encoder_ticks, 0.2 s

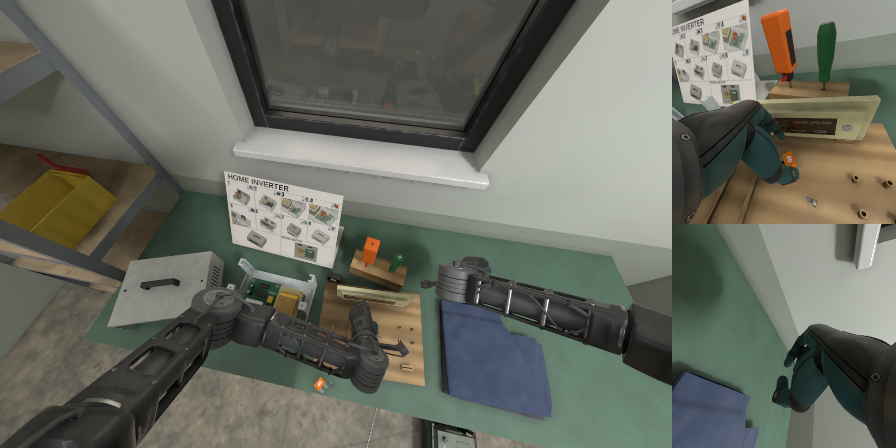R joints 90 46 -126 108 34 -90 79, 498 -358 171, -16 -65 -75, 97 -24 0, 8, tips 18 30 107, 18 63 108, 6 43 74, -10 40 66. L joints 42 12 -100 103 -1 -96 137, 358 -71 69, 19 -29 -94, -84 -54 0, 32, tips 15 -14 125, 15 -79 125, 6 -43 74, -10 -40 66. Torso joints 477. Base. Head 11 59. Camera 226 13 826, 51 10 -86, 20 -98 0
3070,2576,609,3278,2430,1019,2949,8,18,30,107,18,63,108,6,43,74,-10,40,66,2524,2188,915,3216,2042,958,3603,32,15,-14,125,15,-79,125,6,-43,74,-10,-40,66,477,0,0,2048,2178,2718

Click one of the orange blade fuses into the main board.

3070,2575,609,3278,2430,1019,2949,8,18,30,107,18,64,108,6,43,74,-10,40,66,2513,2186,906,3185,2030,986,3613,32,15,-14,124,15,-79,125,7,-43,74,-10,-40,66,477,0,0,2048,2179,2718
